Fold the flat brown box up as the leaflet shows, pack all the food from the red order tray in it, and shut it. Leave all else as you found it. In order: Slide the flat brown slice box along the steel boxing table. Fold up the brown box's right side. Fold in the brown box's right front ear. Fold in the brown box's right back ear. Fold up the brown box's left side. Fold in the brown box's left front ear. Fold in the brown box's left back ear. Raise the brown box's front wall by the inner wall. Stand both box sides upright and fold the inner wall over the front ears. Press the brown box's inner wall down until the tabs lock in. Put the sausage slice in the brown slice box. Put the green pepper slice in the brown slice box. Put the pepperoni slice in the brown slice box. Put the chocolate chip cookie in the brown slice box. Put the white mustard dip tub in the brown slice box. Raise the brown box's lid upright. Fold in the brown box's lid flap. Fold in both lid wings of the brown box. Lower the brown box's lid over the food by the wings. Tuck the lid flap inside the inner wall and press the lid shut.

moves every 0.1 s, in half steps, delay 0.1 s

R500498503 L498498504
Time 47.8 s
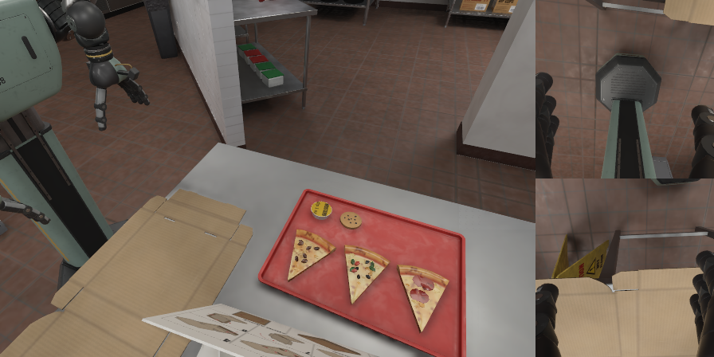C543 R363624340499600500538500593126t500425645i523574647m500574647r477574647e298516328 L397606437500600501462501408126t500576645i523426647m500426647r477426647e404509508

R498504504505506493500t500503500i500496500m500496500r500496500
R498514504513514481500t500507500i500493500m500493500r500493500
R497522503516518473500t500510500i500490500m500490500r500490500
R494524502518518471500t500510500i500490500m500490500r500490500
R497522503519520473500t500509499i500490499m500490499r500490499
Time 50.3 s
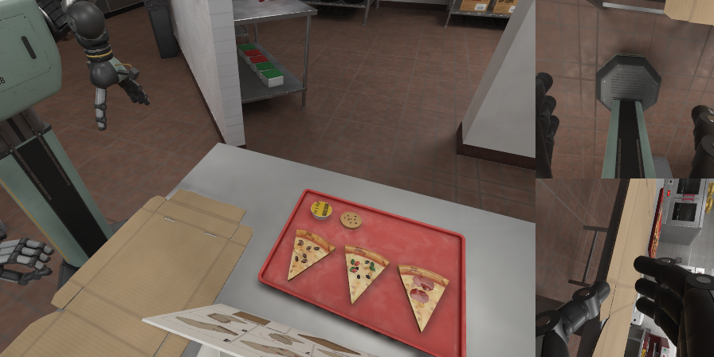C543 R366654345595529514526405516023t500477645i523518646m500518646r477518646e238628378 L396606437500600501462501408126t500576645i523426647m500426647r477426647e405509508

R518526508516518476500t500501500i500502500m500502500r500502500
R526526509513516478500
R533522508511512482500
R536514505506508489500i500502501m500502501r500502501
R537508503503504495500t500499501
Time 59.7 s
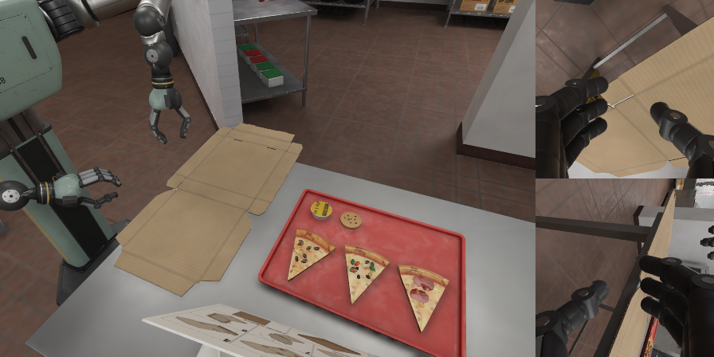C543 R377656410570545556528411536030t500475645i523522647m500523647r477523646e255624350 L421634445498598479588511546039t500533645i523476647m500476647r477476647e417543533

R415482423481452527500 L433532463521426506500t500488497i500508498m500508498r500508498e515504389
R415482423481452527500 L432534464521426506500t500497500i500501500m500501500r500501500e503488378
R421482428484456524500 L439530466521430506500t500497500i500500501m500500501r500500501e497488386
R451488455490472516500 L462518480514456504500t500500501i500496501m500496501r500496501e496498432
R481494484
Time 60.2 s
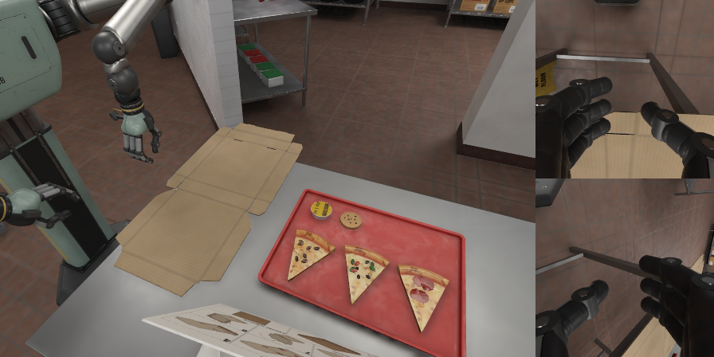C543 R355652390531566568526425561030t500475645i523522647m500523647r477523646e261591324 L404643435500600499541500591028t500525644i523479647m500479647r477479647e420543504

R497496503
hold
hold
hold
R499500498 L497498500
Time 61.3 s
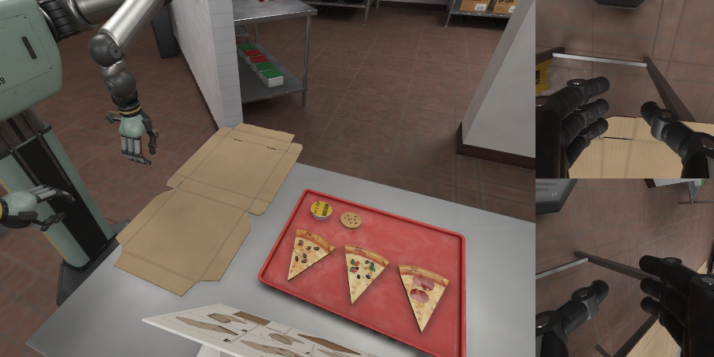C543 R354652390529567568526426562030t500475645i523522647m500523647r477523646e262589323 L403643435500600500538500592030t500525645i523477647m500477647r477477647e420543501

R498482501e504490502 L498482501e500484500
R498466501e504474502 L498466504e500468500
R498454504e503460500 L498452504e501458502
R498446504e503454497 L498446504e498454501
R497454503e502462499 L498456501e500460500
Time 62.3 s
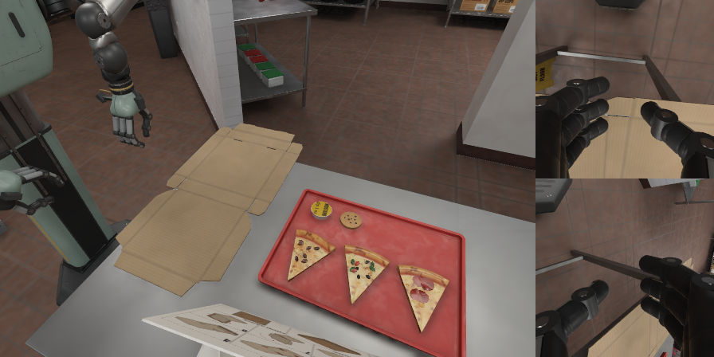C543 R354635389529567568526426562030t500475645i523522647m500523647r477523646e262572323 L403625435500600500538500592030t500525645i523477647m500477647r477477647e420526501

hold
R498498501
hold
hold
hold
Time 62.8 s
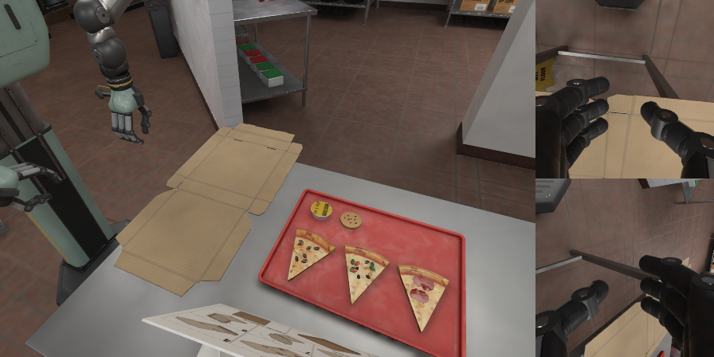C543 R354633389529567568526426562030t500475645i523522647m500523647r477523646e262569323 L404623435500600500538500592030t500525645i523477647m500477647r477477647e420523501

B500502499
B500505495
B500510491
B500515487
B501520484
B501524480
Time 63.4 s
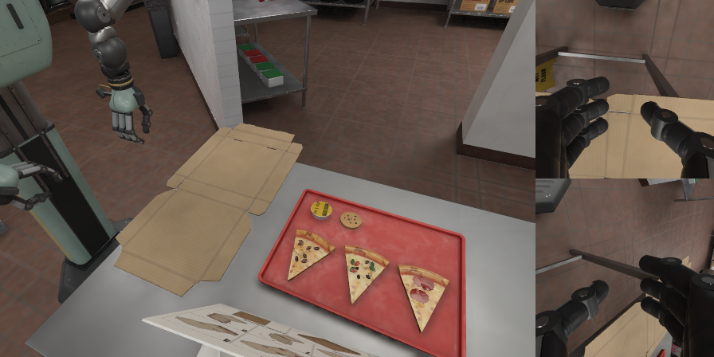C543 R354633391530567568527426561030t500475645i523522647m500523647r477523646e260569328 L404623436500600500541500591030t500525645i523477647m500477647r477477647e422523502

B501528476
B501532473
B502536469
B502540465
B502544462
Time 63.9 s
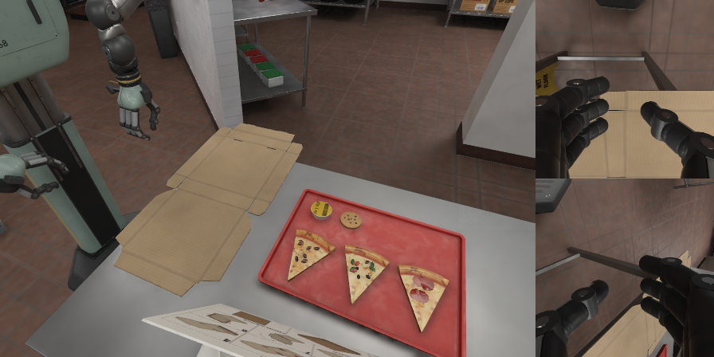C543 R354633401537567565533426558030t500475645i523522647m500523647r477523646e255569346 L408623440500600500549500587030t500525645i523477647m500477647r477477647e433523504

B502549459
L500500506 B503551457
B503555453
B503558450
B504561448
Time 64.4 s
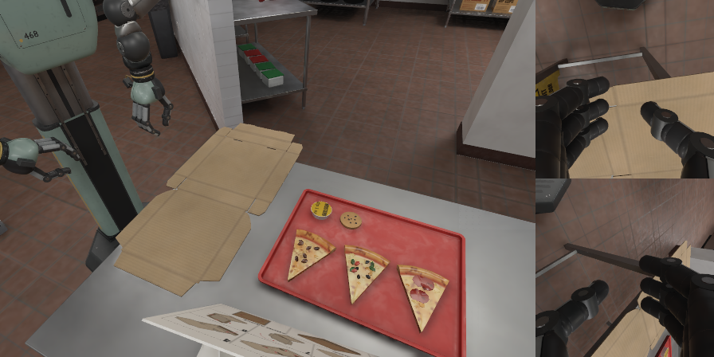C543 R356633416546567558542426552030t500475645i523522647m500523647r477523646e249570378 L416623447500600500562500578030t500525645i523477647m500477647r477477647e450523506

B504564446
B504565444
B504567442
B505569440
B505571439
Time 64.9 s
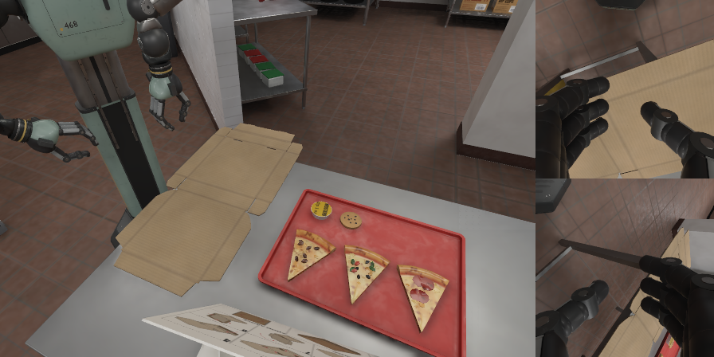C543 R362633436557567547552426543030t500475645i523522647m500523647r477523646e250570420 L427623453500600500577500564030t500525645i523477647m500477647r477477647e472523503

B505572439
B505574437
B506574436
B506575436
B505576435
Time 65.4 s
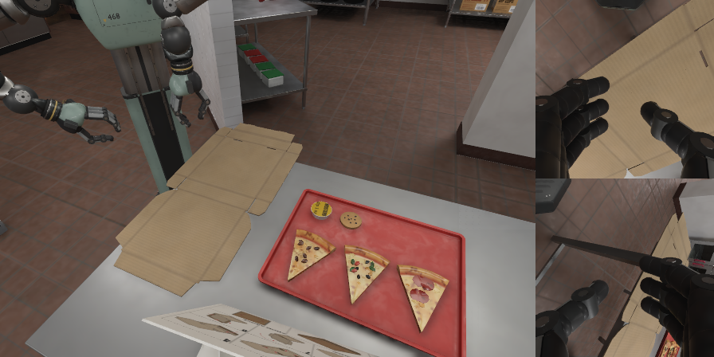C543 R374633455567567532560426529030t500475645i523522647m500523647r477523646e261570467 L441623457500600500590500544030t500525645i523477647m500477647r477477647e497523495

B505574436
B505574437
B505575436
B505573437
B506573438
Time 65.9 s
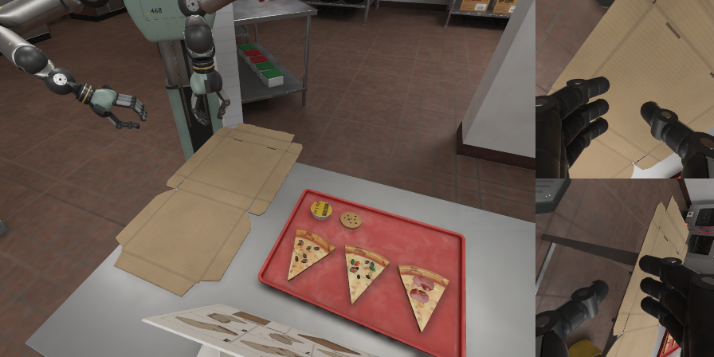C543 R390633472573567515566426514030t500475645i523522647m500523647r477523646e284569511 L456623458500600500598500521030t500525645i523477647m500477647r477477647e519523481

B505571440
B505569441
B505567442
B504565444
B504563446
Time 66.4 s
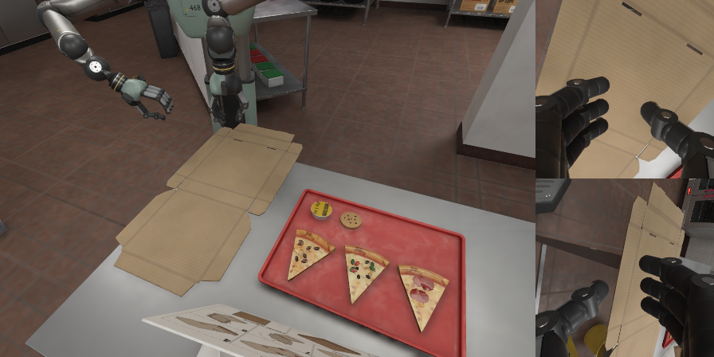C543 R409633484574567498567426499030t500475645i523522647m500523647r477523646e314569545 L470623455500600500600500498030t500525645i523477647m500477647r477477647e537523463

B504560448
B503557451
B502554453
B503551457
B503547460
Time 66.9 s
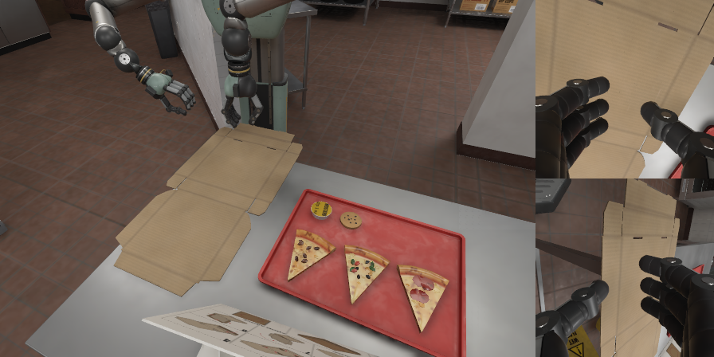C543 R427633490572567484566426486030t500475645i523522647m500523647r477523646e345569569 L480623450500600500598500479030t500525645i523477647m500477647r477477647e548523446

B502544462
B501540466
B501535470
B501532473
B501527477
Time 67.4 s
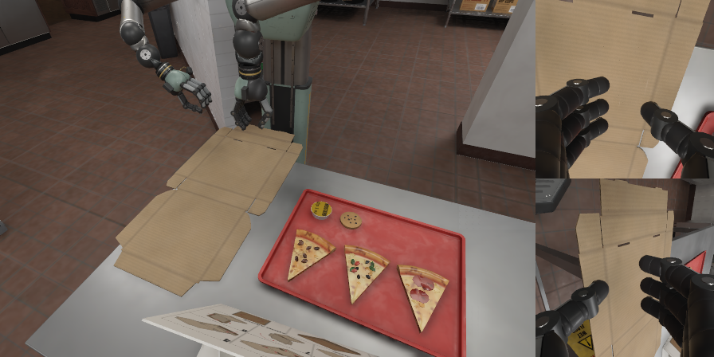C543 R440633493569567474563426477030t500475645i523522647m500523647r477523646e370569582 L488623446500600500594500466030t500525645i523477647m500477647r477477647e554523432

B501523480
B501518484
B501513488
B500509492
B500505496
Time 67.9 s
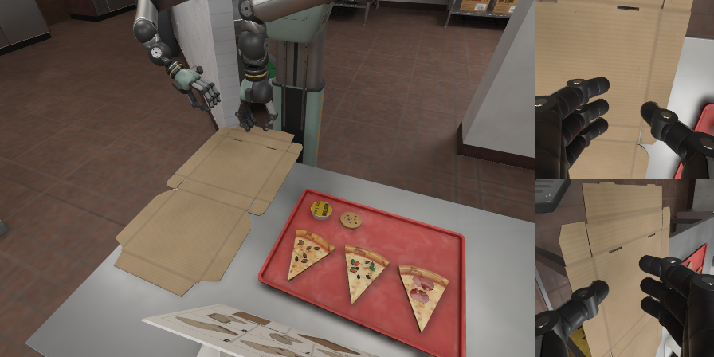C543 R447633493567567469561426472030t500475645i523522647m500523647r477523646e383569587 L491623443500600500591500459030t500525645i523477647m500477647r477477647e556523425

hold
hold
R501502502 L500508500
R497516497 L491556489
R493534492 L483608480
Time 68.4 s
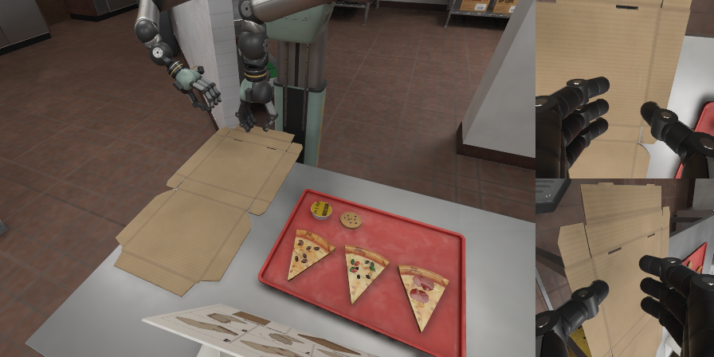C543 R447633493567567469561426472030t500475645i523522647m500523647r477523646e384569587 L491624443500600500591500458030t500525645i523477647m500477647r477477647e556524424

R494542490 L480632477e464584495
R491542489 L484628479e466580500
R491542492 L492600488498498501500e473562502
R492542494 L497568497
R492540494 L501540502
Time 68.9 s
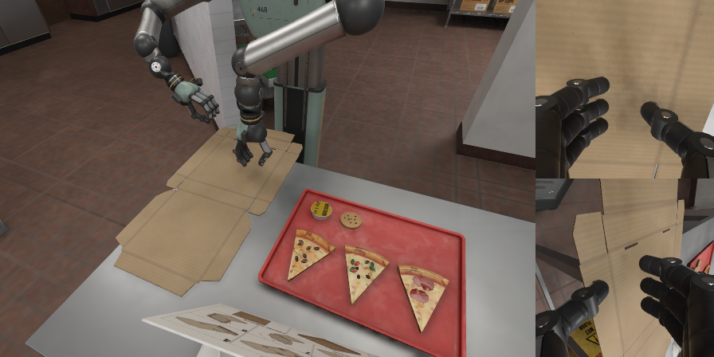C543 R444644490568567469561426472030t500475645i523522647m500523647r477523646e386579585 L486655437501600500591499459030t500525645i523477647m500477647r477477647e547543423

R493540492 L505528503
R498524494500498500500 L504522502
R499508496
hold
hold
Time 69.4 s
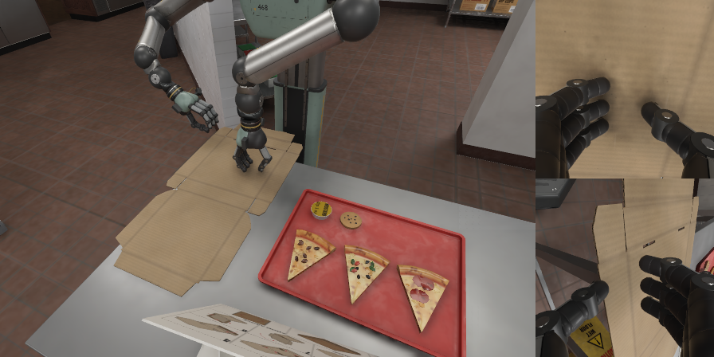C543 R443652489568567470561425473030t500475645i523522647m500523647r477523646e389584582 L486659437500600499591500459030t500525644i523478646m500478646r477478646e546546424

Lt500497500i500501500m500501500r500501500
Lt500493499i500503500m500503500r500503500
R503496497 Lt500492498r500504499
hold
hold
R502498499 Li500502500m500502500r500501500
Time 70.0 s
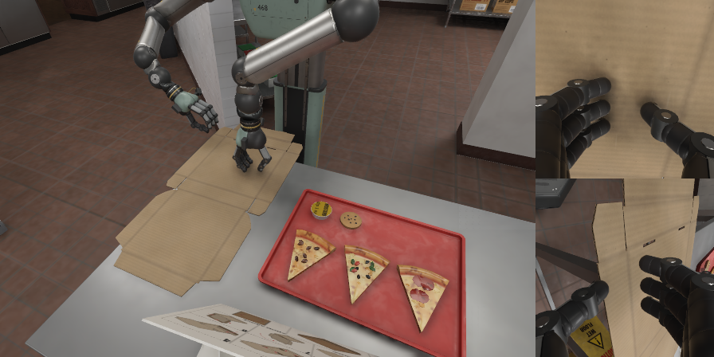C543 R443652489568567470561426473030t500475645i523522647m500523647r477523646e389584582 L486659437500600500591500459027t500523644i523479646m500479646r477480646e546546424

Lt500497500
Lt500500501i500500501m500500501r500499501
R503508500 Lt500501501i500499501m500499501r500498501
R504526499 Lt500502501
R503540497 Lr500497501
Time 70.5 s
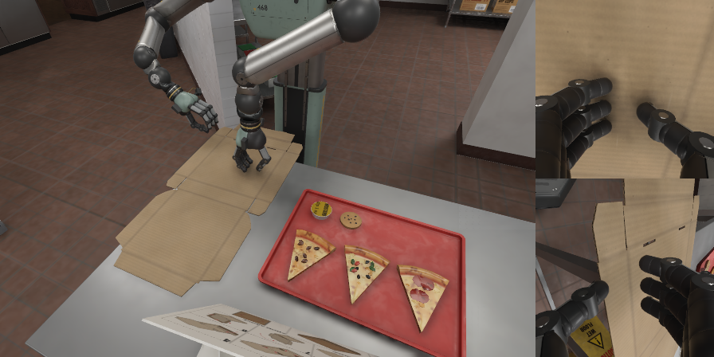C543 R443652489568567470561426473030t500475645i523522647m500523647r477523646e389585582 L485659438499600500591500459023t500520643i523480645m500480645r477481645e546546424

R503544497 Lt500503502i500498501m500498501
R507534496
R519516491
R531504487
R539498484
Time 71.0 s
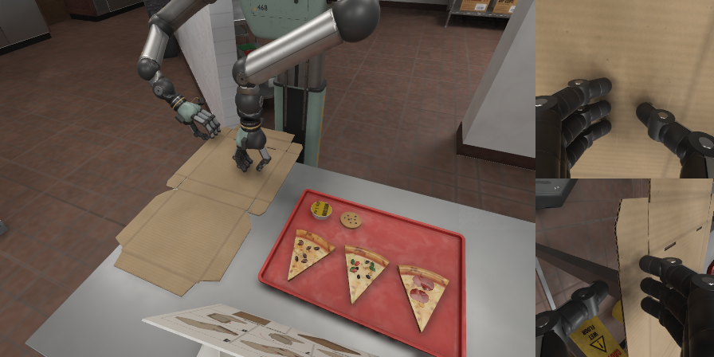C543 R444661488568567470561425473030t500475645i523522647m500523647r477523646e392591580 L485659437500600500591500459024t500520643i523479645m500479645r477480645e546546424

R532488485502500506500
R519474491505500512500 Lt500504502
R510466494507500518500
R513464491510500523500
R517466486512500526500t500504499
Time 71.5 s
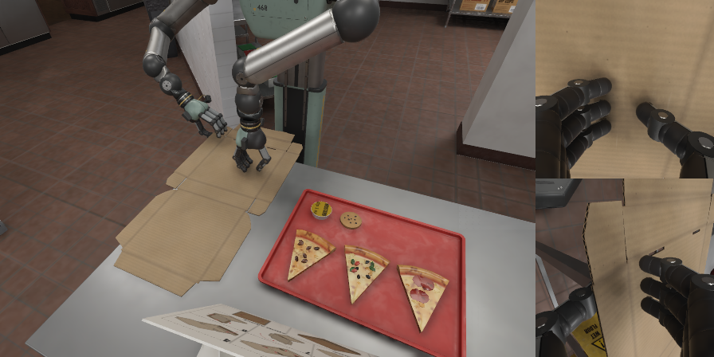C543 R450658485563573472567431471033t500472645i523522647m500523647r477523646e392593576 L485659437500600500591500459024t500520643i523479645m500479645r477480645e546546424

R520466477514500528500t500507499e490504424
R523470469514500528500t500508499e487500405
R525474465512500526500t500510498e494500392
R528478462507500520500t500512498e499498401
R531480463t500514497e500490423
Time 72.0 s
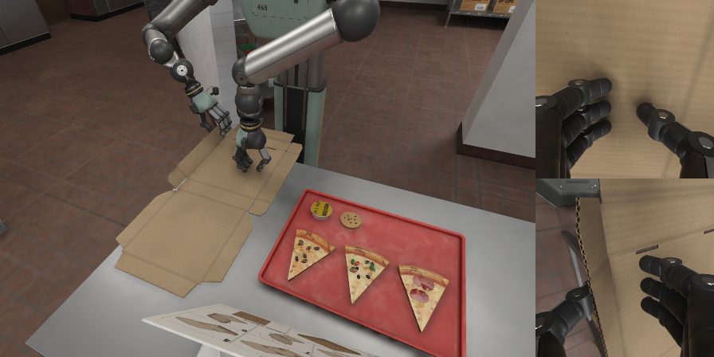C543 R454651481543589482581454463037t500468646i523522647m500523647r477523646e390593556 L486659437500600499591500460024t500520643i523479645m500480645r477481645e546546424

R533486468500500503500t500515496e500490445
R534494476t500516496e500490457
R534500481t500517496e502494466
R531504484t500516496e503496473
R525506489t500515496e503498482
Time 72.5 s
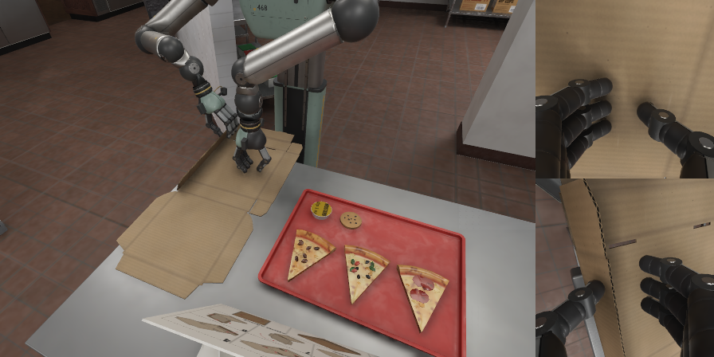C543 R461650474538591483583459463032t500473645i523522647m500523647r477523646e389591542 L486659437500600499591499460024t500521643i523480645m500480645r477480645e546546424

R518506493e498494489
R501500510e484478509
R479492537t500509498e467456542
R473502566503500503500t500505499
R483524584505500512500t500501500
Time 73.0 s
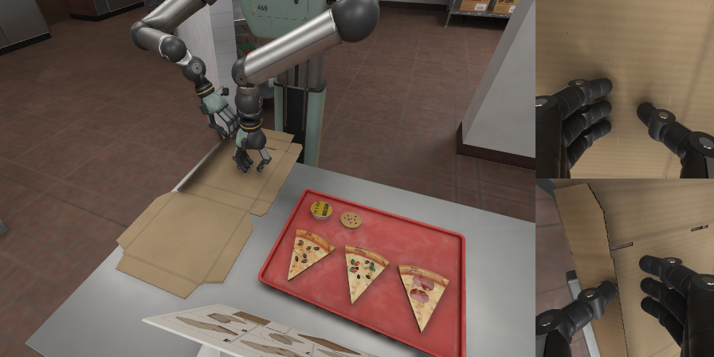C543 R461649476538591483583458463021t500484642i523522647m500523647r477523646e386585543 L486659437500600499591500460024t500521643i523480645m500480645r477480645e546546424

R504530584506500513500t500497501e490486528
R518516566t500495501e492484518
R531500536505500506500t500494502e501500480
R546490508508500512500t500494502e517514416
R551484480509500516500t500494501e532512366
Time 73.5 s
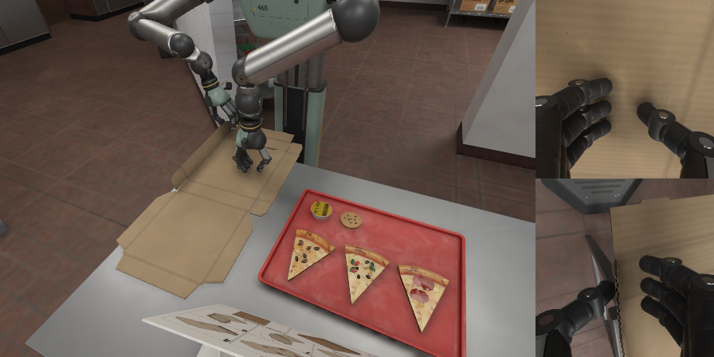C543 R462654495530594486586467461024t500482643i523522647m500523647r477523646e383582549 L486659437500600499591499460024t500521643i523480645m500480645r477480645e546546424

R546486465509500519500t500495501e541484343
R536490459511500522500e546440327
R520492453514500528500t500498500e556414330
R508494451513500531500e567406349
R495498451513500531500e572410379
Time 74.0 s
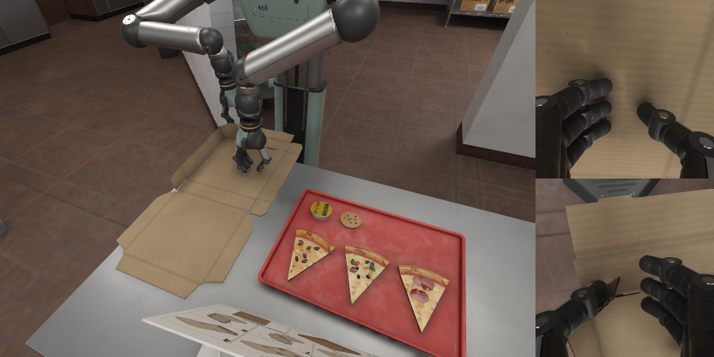C543 R471651487512599495591487459031t500474645i523522647m500523647r477523646e394573509 L486659437500600499591499460024t500521643i523480645m500480645r477480645e546546424

R483500456514500528500e567430413
R476504466511500525500t500501500e552450441
R472506474507500518500e535460464
R471506482t500502500e506464489
R477506488e494468500
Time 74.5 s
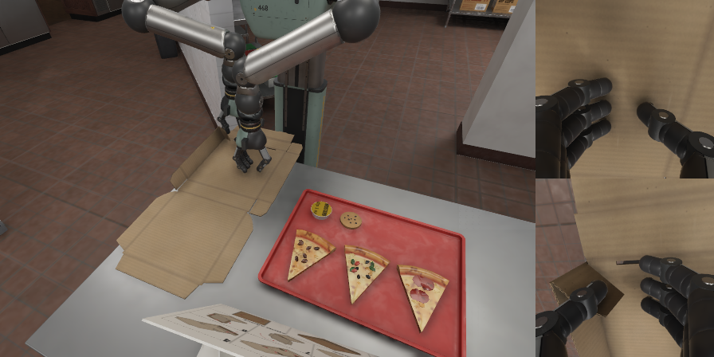C543 R466652476488599505590513459031t500474645i523522647m500523647r477523646e409555487 L486659437500600499591500460024t500521643i523479645m500480645r477480646e546546424

R486504496e497478500
R496480498e503458495
R502442499e511412491 Le498512501
R488430484498500494500e491396511
R464450455494498484500e456428544
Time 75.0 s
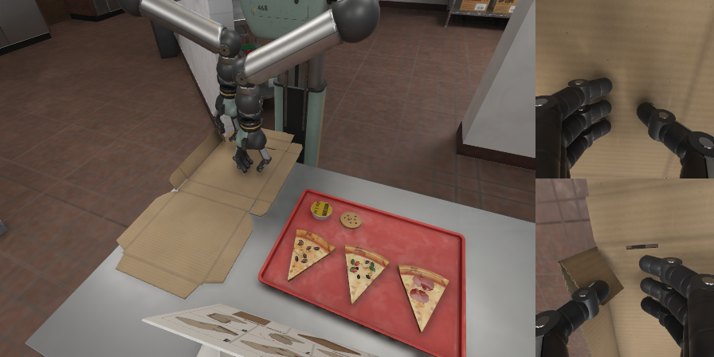C543 R463647474487599505590514459029t500476645i523522647m500523647r477523646e410542486 L486659437500600499591500460024t500521643i523479645m500480645r477480646e546546424

R440478430492498475500e420486572
R427496415488500471500
R422506414487502469500
R425506414485500471500
R427506410485500471500
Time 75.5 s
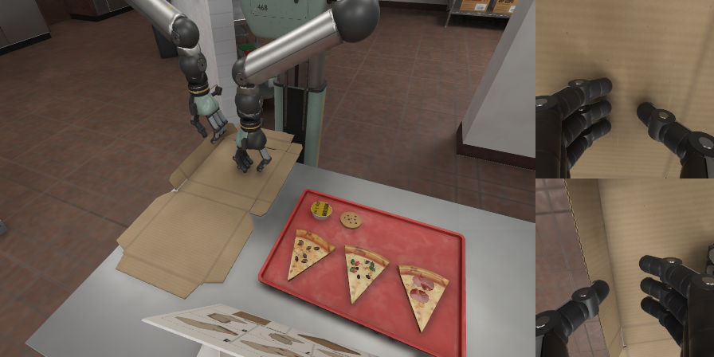C543 R448641456509600497591491459029t500476645i523522647m500523647r477523646e393536502 L486659437500600499591500460024t500521643i523480645m500480645r477480645e546546424

R430508413486500472500e483524526
R439518415487500479500e499520498
R453532419491500487500
R470544426
R478550429499500498500
